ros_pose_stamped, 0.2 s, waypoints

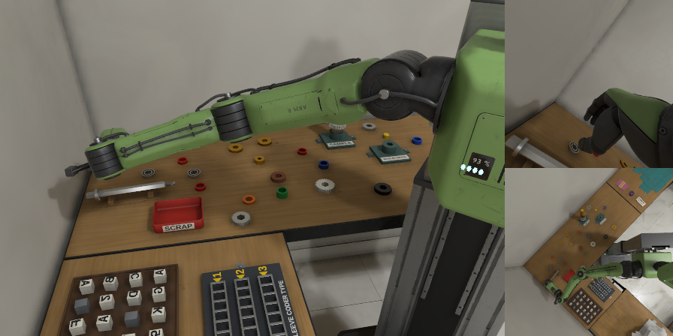R 206 -812 154, -37 -37 -85, -57 -63 53, 33, tips 15 23 125, 23 71 125, 6 71 125, -10 40 66. Base. Camera 702 0 704, -66 -50 -56, -59 81 -2
pose: {position: {x: 0.2062, y: -0.8116, z: 0.1543}, orientation: {x: 0.897, y: -0.347, z: -0.110, w: 0.251}}
gripper: {position: 0.0334}
thumb: {thumb_x: 0.0146, thumb_y: 0.0228, thumb_z: 0.1246}
index: {index_x: 0.0233, index_y: 0.0709, index_z: 0.1254}
middle: {middle_x: 0.0060, middle_y: 0.0715, middle_z: 0.1251}
ring: {ring_x: -0.0098, ring_y: 0.0403, ring_z: 0.0657}
base: {forward: 0.0000, left: 0.0000, turn_left: 0.000}

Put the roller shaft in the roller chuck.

pose: {position: {x: 0.2061, y: -0.8119, z: 0.1310}, orientation: {x: 0.896, y: -0.348, z: -0.112, w: 0.253}}
gripper: {position: 0.0336}
thumb: {thumb_x: 0.0147, thumb_y: 0.0225, thumb_z: 0.1247}
index: {index_x: 0.0233, index_y: 0.0711, index_z: 0.1254}
middle: {middle_x: 0.0060, middle_y: 0.0717, middle_z: 0.1251}
ring: {ring_x: -0.0098, ring_y: 0.0403, ring_z: 0.0658}
base: {forward: -0.0003, left: 0.0000, turn_left: 0.000}
